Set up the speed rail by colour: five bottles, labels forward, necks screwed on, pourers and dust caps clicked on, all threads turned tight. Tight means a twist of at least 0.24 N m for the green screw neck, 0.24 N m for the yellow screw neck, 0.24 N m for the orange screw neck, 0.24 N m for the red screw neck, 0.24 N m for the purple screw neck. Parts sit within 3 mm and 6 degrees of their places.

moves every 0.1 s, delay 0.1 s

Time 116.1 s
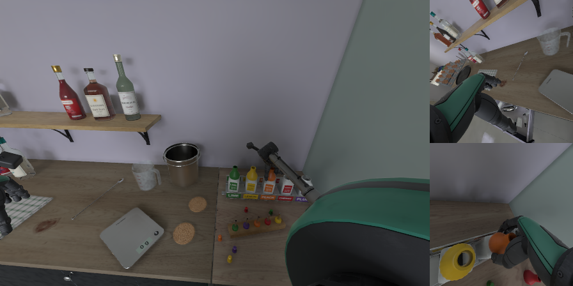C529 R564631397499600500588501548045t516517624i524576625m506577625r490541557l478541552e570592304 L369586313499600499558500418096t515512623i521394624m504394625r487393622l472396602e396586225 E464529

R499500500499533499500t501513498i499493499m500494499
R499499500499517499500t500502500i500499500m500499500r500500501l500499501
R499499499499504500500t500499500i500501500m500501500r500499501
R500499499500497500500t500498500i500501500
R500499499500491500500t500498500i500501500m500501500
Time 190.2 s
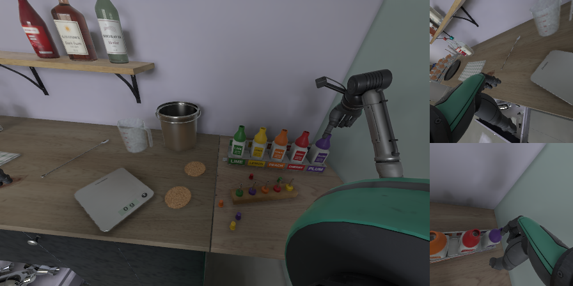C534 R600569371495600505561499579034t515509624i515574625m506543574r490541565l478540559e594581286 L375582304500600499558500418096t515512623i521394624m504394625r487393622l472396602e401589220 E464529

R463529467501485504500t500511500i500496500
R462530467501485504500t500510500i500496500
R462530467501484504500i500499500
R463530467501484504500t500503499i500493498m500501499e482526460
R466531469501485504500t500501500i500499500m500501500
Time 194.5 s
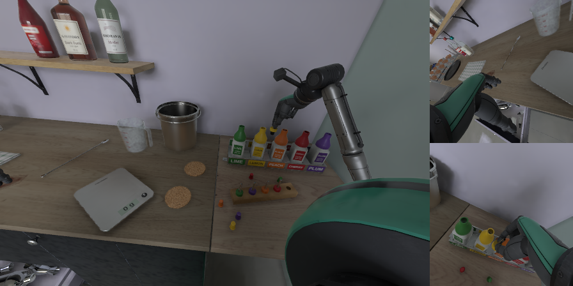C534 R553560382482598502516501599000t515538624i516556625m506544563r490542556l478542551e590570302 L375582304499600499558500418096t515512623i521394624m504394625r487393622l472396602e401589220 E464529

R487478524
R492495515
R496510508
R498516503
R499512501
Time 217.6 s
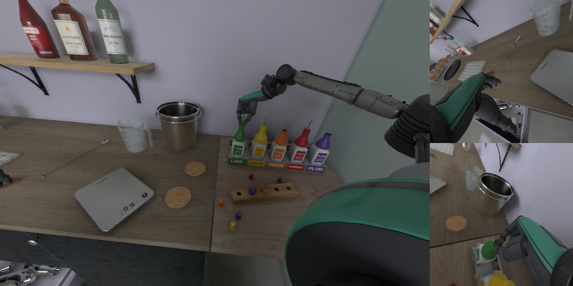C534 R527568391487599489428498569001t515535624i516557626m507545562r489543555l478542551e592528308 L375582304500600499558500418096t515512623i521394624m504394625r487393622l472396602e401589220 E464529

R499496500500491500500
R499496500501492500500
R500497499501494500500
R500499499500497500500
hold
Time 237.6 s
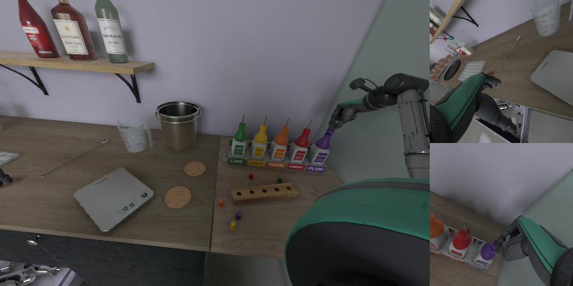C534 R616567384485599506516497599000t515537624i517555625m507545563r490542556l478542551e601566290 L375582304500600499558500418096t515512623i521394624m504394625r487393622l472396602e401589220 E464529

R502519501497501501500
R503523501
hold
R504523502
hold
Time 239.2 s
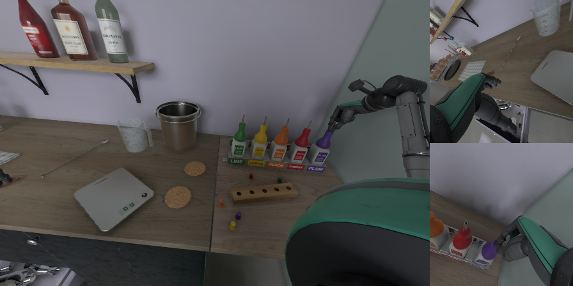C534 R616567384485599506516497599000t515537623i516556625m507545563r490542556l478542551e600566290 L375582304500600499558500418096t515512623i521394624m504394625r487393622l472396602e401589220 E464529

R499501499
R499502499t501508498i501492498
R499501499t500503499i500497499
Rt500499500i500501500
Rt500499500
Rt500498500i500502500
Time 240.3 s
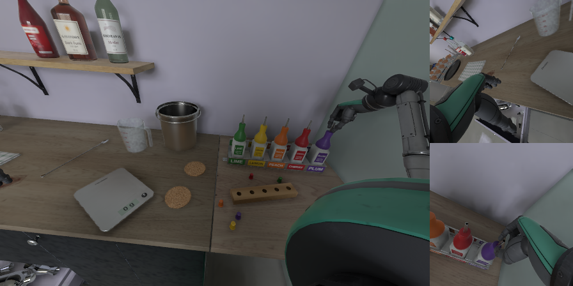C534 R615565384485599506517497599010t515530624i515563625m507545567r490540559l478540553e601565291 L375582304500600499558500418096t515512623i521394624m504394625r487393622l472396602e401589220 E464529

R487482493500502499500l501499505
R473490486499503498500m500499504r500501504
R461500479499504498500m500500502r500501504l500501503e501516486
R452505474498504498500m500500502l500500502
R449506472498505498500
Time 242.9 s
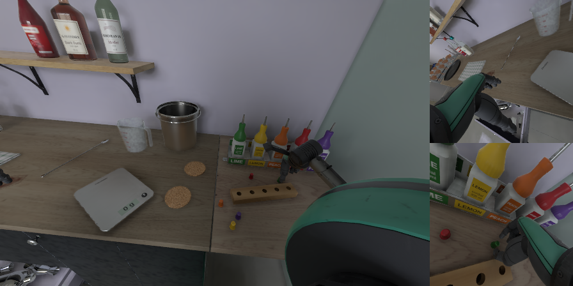C534 R569613359500600500541500591016t515525624i515568625m506543574r490540566l479539560e597587263 L375582304500600499558500418096t515512623i521394624m504394625r487393622l472396602e401589220 E464529

R500508500i500496500
Rt500503500i500495500
R500501499t500503500i500495500
Ri500495500
Rt500503501i500495500
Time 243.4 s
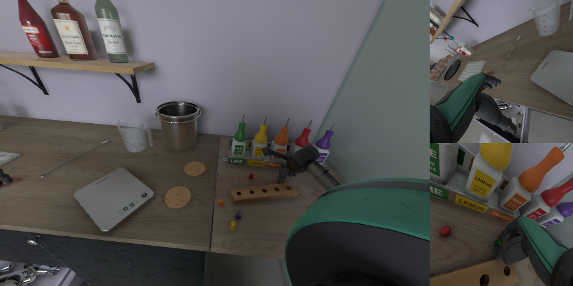C534 R569616359500600500541500591008t515530624i515562625m506543574r490540566l479539560e597587262 L375582304500600499558500418096t515512623i521394624m504394625r487393622l472396602e401589220 E464529

R500500500i500495500
Rt500504500i501495500
Rt500502499i500498499
R500499500t501506498i501494498m500500499r500500499l500500499
R500493500t501510497i501491497m500500497r500500497l501500497
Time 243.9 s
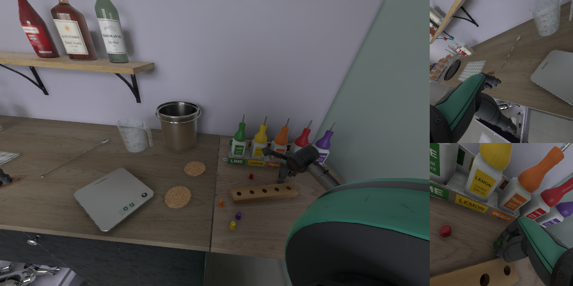C534 R569616359500600500541500591004t515531624i516558626m506543574r490540566l479539560e597587262 L375582304500600499558500418096t515512623i521394624m504394625r487393622l472396602e401589220 E464529

R500483500
R500469500m500500497r500500497l501501497
R499456500m500500497r500500497l501500497e505489518
R497448502m500500497l500500498
R492446506m500500497r500500497l500500498
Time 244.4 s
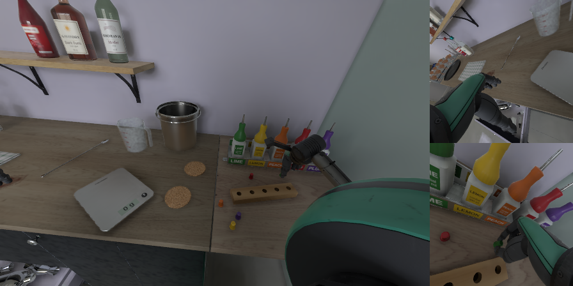C534 R568602359500600500541500591003t515532624i516557626m506544570r491540561l480539555e598584268 L375582304500600499558500418096t515512623i521394624m504394625r487393622l472396602e401589220 E464529

R485449512
R477453517m500500497r499501497l500501498
R470458522
R466463525m500500497l500501498e499453548
R465465526e498444543
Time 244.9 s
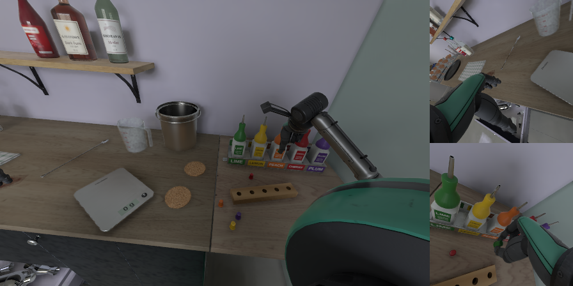C534 R558578367500600500541500591003t515533624i516557626m506544566r490540558l479540552e598568292 L375582304499600499558500418096t515512623i521394624m504394625r487393622l472396602e401589220 E464529

R464465526m500501498r500501499l500501499
R464464526
R465465526
R465465526t502509498m500500499r500502499e479418516
R465467526
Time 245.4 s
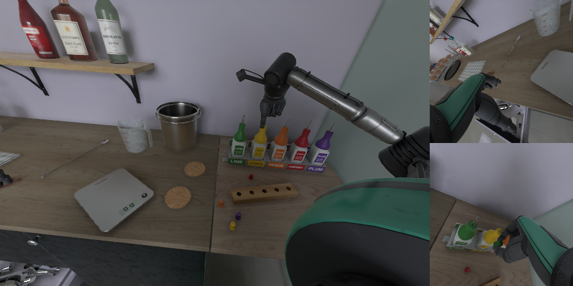C534 R540560381501600500542500591003t515533624i516557626m507545563r490541557l478541551e593529307 L375583304499600499558500418096t515512623i521394624m504394625r487393622l472396602e401589220 E464529

R467472523
R474479518
R483496511
R492510506
R498515503
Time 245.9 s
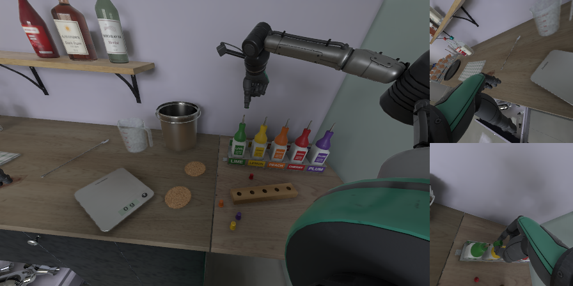C534 R527551390501600499541500591003t515533624i516557626m507545563r490543556l478541551e581513311 L376582304500600499558500418096t515512623i521394624m504394625r487393622l472396602e401589220 E464529

R500512501
R500507500
hold
R500500499
hold
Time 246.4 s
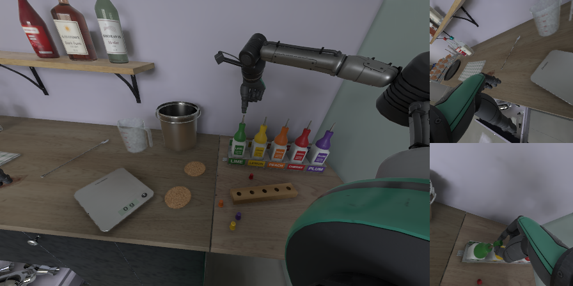C534 R527555390500600500541500591003t515533624i516557626m507545563r490543556l478541551e581514311 L375582304500600499558500418096t515512623i521394624m504394625r487393622l472396602e401589220 E464529

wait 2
R500502500501500499500
R501504499502500498500
R501506499503500498500
R501508500503500498500
R501509500
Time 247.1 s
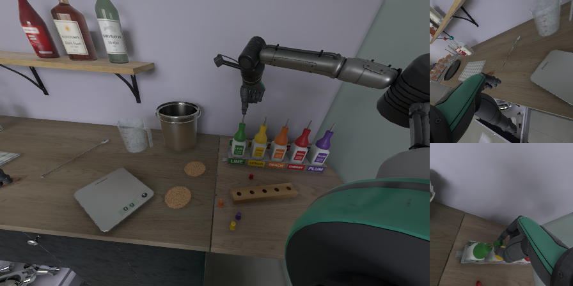C534 R527557390503600503541496591003t515533624i516557626m507545563r490543556l478541551e582515311 L375582304500600499558500418096t515512623i521394624m504394625r487393622l472396602e401589220 E464529

R500508500
R500504500
hold
hold
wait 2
Rt502515495i503484494m500500501r500500501l500500501
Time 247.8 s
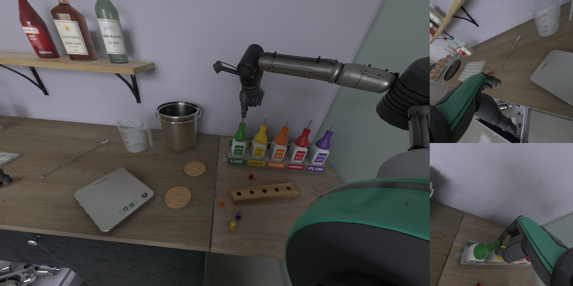C534 R528560390504600504541495591003t515533624i516557626m507545563r490543556l478541551e582515311 L375582304500600499558500418096t515512623i521394624m504394625r487393622l472396602e401589220 E464529

Rt503525490i505475488
R500502500500500501500t503529488i505472486
R501505500500500502500i505472485r500500499l501500499
R501509500499500503500t504529488m500500499
R501511500499500503500i505472485
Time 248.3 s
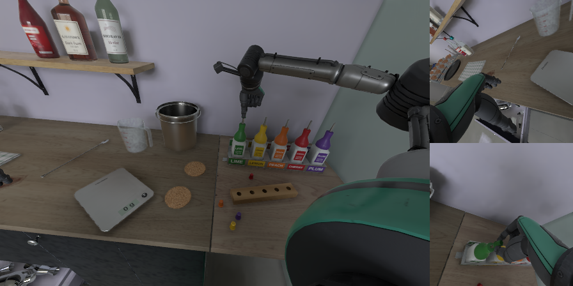C534 R528561391502600504541496591002t513534624i517556625m507545564r490543556l478541551e583517311 L375582304500600499558500418096t515512623i521394624m504394625r487393622l472396602e401589220 E464529

R502513500498500502500t507529488
R502515500
R503518501497501500500
R503519501497501499500
R503518501
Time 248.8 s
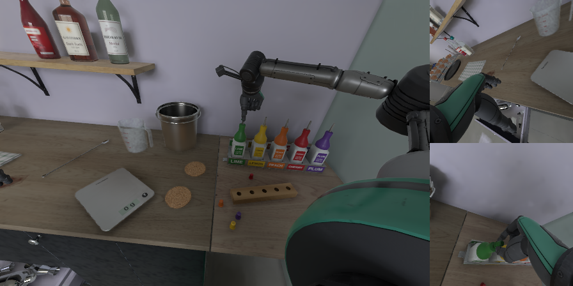C534 R528564392499600502541498591001t511534624i516555625m507545563r490543556l479541551e584518313 L375582304500600500558500418096t515512623i521394624m504394625r487393622l472396602e401589221 E464529

R503518500
hold
R503517500
R502511500499500500500
R502504499
R501499499500500500500
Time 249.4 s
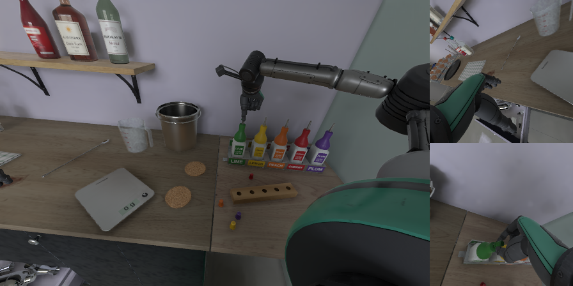C534 R528563391499600503541498591002t512533624i516555625m507545563r490543556l479541551e584518312 L375582304500600499558500418096t515512623i521394624m504394625r487393622l472396602e401589221 E464529

R500495499
R500495499
R500495500
Rt506530487i505474486
hold
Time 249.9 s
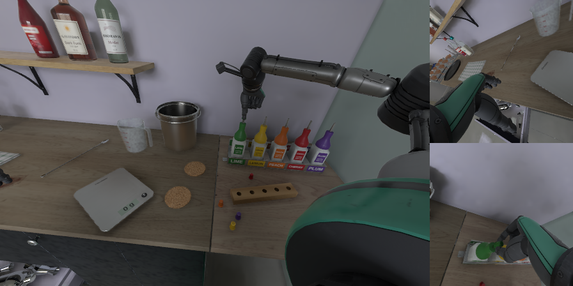C534 R528561390499600503541498591002t511533624i517555625m507545563r490543556l479541551e584517311 L375582304500600499558500418096t515512623i521394624m504394625r487393622l472396602e401589220 E464529

hold
hold
hold
R500500499500501500500
R500501500500503500500t510529488
R500503500500506500500
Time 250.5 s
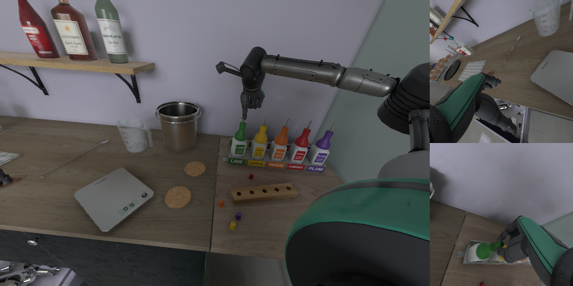C534 R528562390499600503542498591001t509534624i517555625m507545563r490543556l479541551e583517311 L375582304500600499558500418096t515512623i521394624m504394625r487393622l472396602e401589220 E464529

R500503500500508500500
R500502500500507500500
R500501500500505500500t507523492i503480491
Rt503508498i501493498
R501500500t500499500i500501500
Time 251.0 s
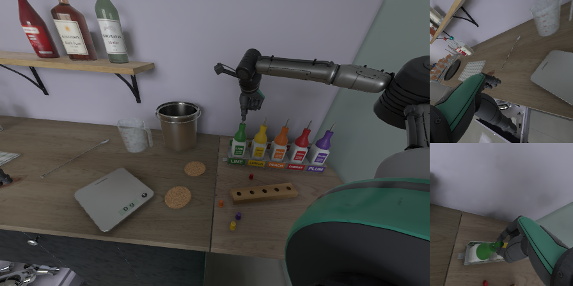C534 R528563391499600503552498586002t510533624i517555625m507545563r490543556l479541551e581515312 L375582304500600499558500418096t515512623i521394624m504394625r487393622l472396602e401589220 E464529

Rt500499500i500501500
Rt500499500i500501500
R500500500t501498500i500502500
R500499500t501495500i499506500m500500502r500499501l500499501
R500493500t504493500i499511500r500497503l501498503
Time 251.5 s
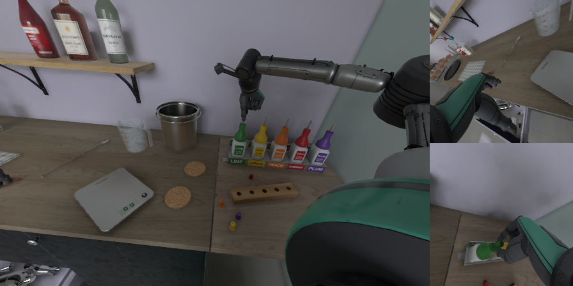C534 R528563391499600503552498585008t510529624i517559625m507545563r490542556l479541551e581515312 L375582304500600499558500418096t515512623i521394624m504394625r487393622l472396602e401589220 E464529

R500486500t504495500i499509500m500499507r500498506l500498505
R500481499t503498500i499505500m500499504
R501482497m500500506r500500503
R503496492t501501500m500500505r500500502l501500502
R505513487r500500502
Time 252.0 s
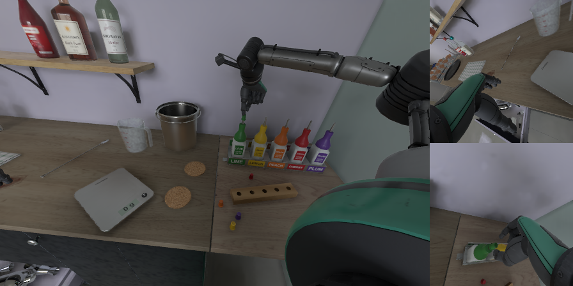C534 R528556389499600503552498586016t514525624i515568625m507544572r490540562l479539556e582514311 L375582304500600499558500418096t515512623i521394624m504394625r487393622l472396602e401589220 E464529

R508531481499499499500r500500502l500500502
R511540477m499500501r500500502l500500502
R512545475r500500502
R512546474499500500500m500500501
R511547473499499500500l500500501
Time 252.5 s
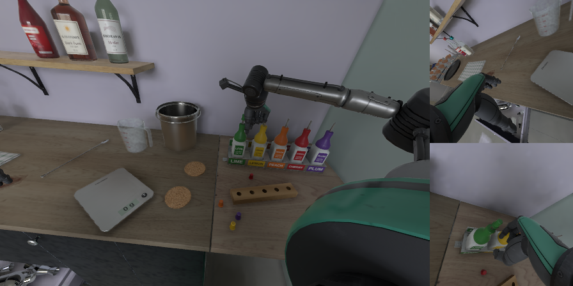C534 R533576378500600502551498586016t515525624i515568625m506543574r490540566l479539559e592531308 L375582304500600499557500418096t515512623i521394624m504394625r487393622l472396602e401589220 E464529

R511547472499499500500
R511547473499499500500e512559480
R511546474e510548476
R510545477499500499500e508535477
R507542482499500499500
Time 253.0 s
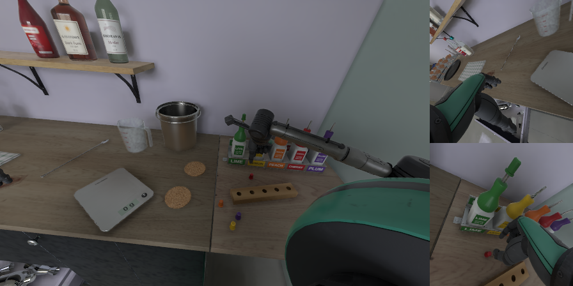C534 R539600364500600501550499587016t515525624i515568625m506543574r490540566l478539560e599559297 L375582304500600499558500418096t515512623i521394624m504394625r487393622l472396602e401589220 E464529

R504532490499499499500
R502521497
R500510500
hold
R500500500
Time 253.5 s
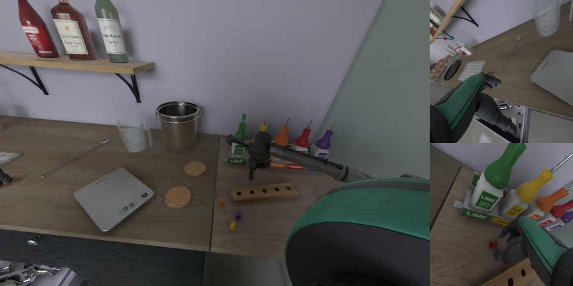C534 R540610362500600500549500587016t515525624i515568625m506543574r490540566l478539560e600562294 L376582304500600499558500418096t515512623i521394624m504394625r487393622l472396602e401589220 E464529

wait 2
R500503500
R500507500
R500511500
R500513501500500501500t500502500i499498500
R500512501t501504500i500496500
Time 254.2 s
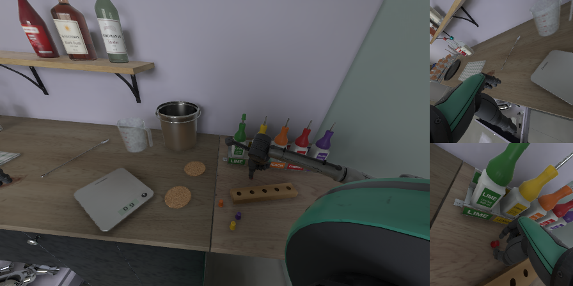C534 R540613362500600500549500587015t515525624i515568625m506543574r490540566l478539560e600563294 L376582304500600499558500418096t515512623i521394624m504394625r487393622l472396602e401589220 E464529

R500509501t500504500i500496500
R499505500t500504500i500495500
Rt500503500i500496500
Rt500503500i500495500
Rt500503500i501495500
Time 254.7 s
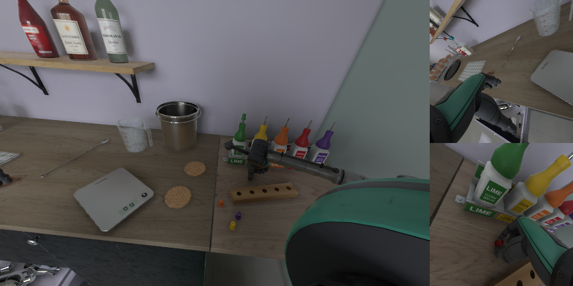C534 R539617362500600500549500587007t515531624i515562625m506543574r490540566l478539560e600563294 L376582304500600499558500418096t515512623i521394624m504394625r487393622l472396602e401589220 E464529

Rt500504500i501495500
Rt500499500i500499500
Rt500504498i500495498m500500499r500500499l500500499
R500499500t501508497i501492497m500500497r500500497l501500497
R500493500t501509498
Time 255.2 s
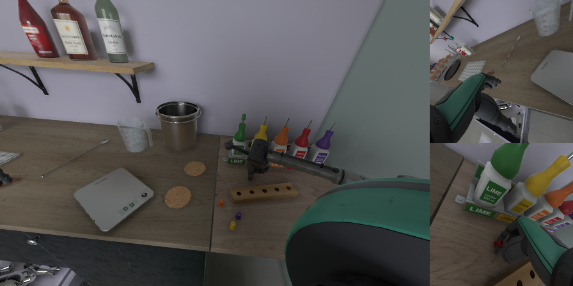C534 R539617362500600500549500587004t515532624i516558625m506544574r490540565l478539559e600563294 L375582304500600499558500418096t515512623i521394624m504394625r487393622l472396602e401589220 E464529

R500485500m500500497r500500497l501501497
R500471500m500500497r500500497e501496501
R501459500m500500497l500500498
R501450500m500500497r500500497l500500498
R503447501
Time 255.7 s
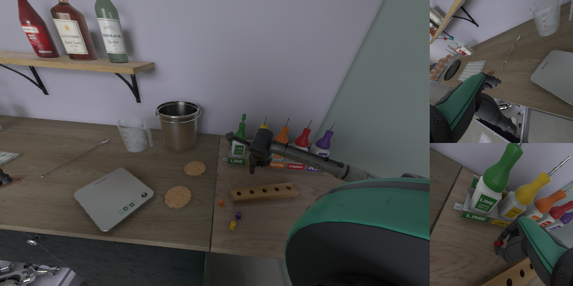C534 R540603362499600500549500587003t515533624i516558625m507544569r491540561l479540555e600562294 L376582304500600499558500418096t515512623i521394624m504394625r487393622l472396602e401589220 E464529

R509447504m500500497r499501497l500501498
R516450506
R524455510m500500497l500501498
R532460514
R538466517m500501498r500501499l500501499e501498498
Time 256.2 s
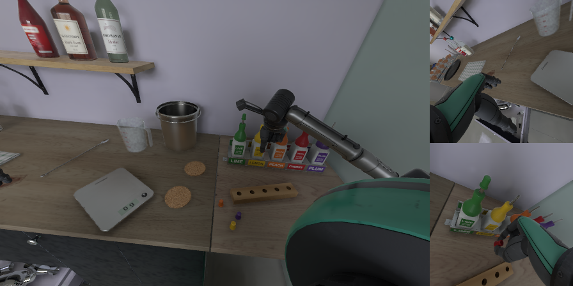C534 R548577366499600500549500587003t515533624i516558625m507544565r490541557l478541552e599561296 L376582304500600499557500418096t515512623i521394624m504394625r487393622l472396602e401589220 E464529

R541470518
R543472518
R543473518m500500499r500501499
R543473519
R543473519
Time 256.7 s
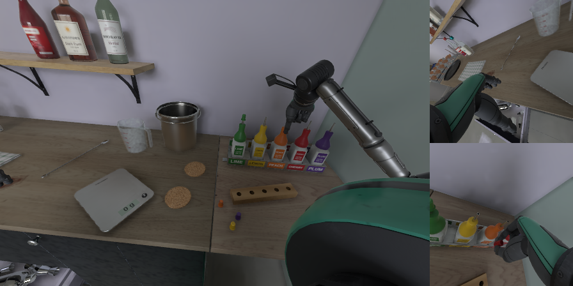C534 R569563375499600500549501587003t515533624i516558625m507545563r490542556l478542551e599560296 L375583304500600499557500418096t515512623i521394624m504394625r487393622l472396602e401589220 E464529

R543473518
R541474518
R535478516
R528485512
R517499507
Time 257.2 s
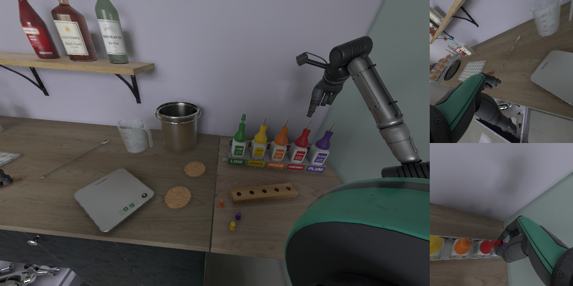C534 R589550384499600500549501587003t515533624i516558625m507545563r490542556l478542551e599553299 L375583304500600499558500418096t515512623i521394624m504394625r487393622l472396602e401589220 E464529

R508512504
R503516501
R501511500
R499506500
R499502500
